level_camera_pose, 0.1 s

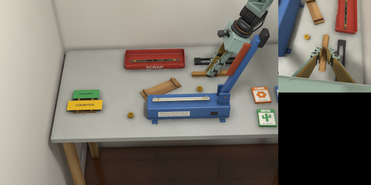R 251 1453 1519, -44 90 0, 1 0 100, 20. Base. Camera 1486, -4 72 69, 100 5 0
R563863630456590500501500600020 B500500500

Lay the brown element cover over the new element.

R563863630456590500501500600017
